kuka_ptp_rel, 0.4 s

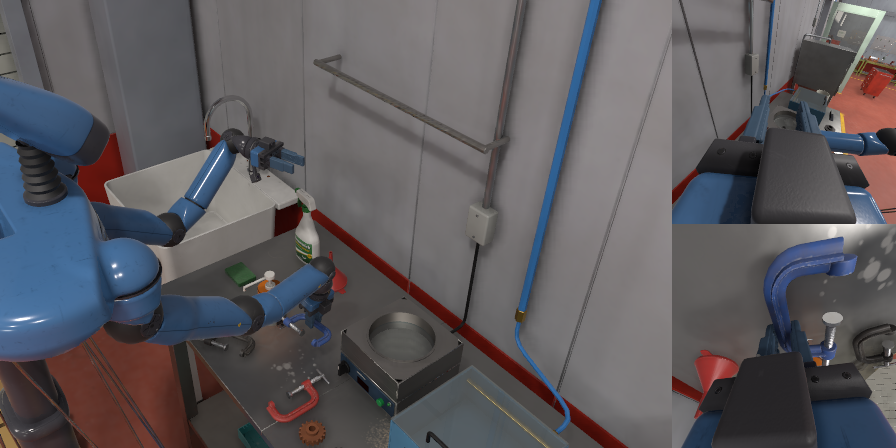R joints -17 46 39 10 -83 99, 650 -5 71, -2 17 -99, -99 -12 0, 21. L joints 14 47 81 85 -87 -52, 702 147 522, 34 -94 -3, -94 -34 0, 40. Torso joints 736. Camera -171 -1164 1437, 50 64 -58, 79 -61 1

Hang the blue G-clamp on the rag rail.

R: PTP_REL {A1 -0.04, A2 -0.36, A3 0.26, A4 -0.01, A5 0.13, A6 0.02}
R: GRIP(0.7)
L: PTP_REL {A1 0.09, A2 -0.30, A3 0.14, A4 0.08, A5 -0.05, A6 -0.20}
SET_torso({t1 19.2})
